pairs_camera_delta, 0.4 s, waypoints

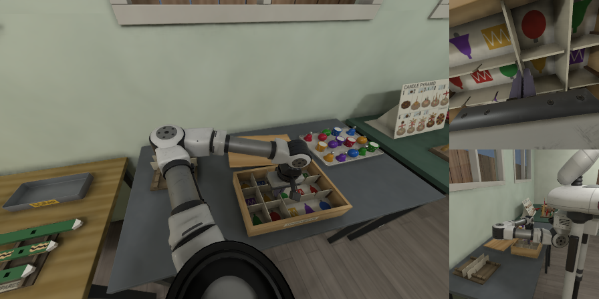R 207 170 588, 0 71 71, -98 14 -14, 2. Base. Camera 582, 0 -72 -70

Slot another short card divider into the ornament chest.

position x=+0 y=+0 z=-1 rotation rx=+0.3 ry=-0.1 rz=+0.0 grip=+14 | base forward=+0 left=+0 turn_left=+0.0
